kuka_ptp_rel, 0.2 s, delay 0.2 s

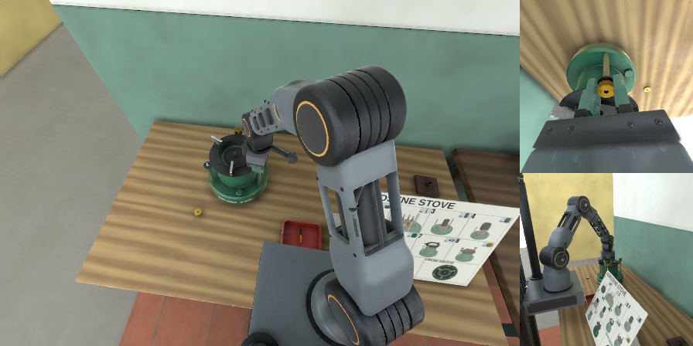R joints -34 32 109 0 39 129, 421 246 189, 0 0 -100, -100 8 0, 23. Torso joints 587. Base. Head 9 58. Camera 8 178 820, 52 8 -85, 16 -99 0

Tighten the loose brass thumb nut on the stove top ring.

PTP_REL {A1 0.18, A2 -0.09, A3 0.16, A4 0.53, A5 -0.27, A6 4.83}
GRIP(38.0)
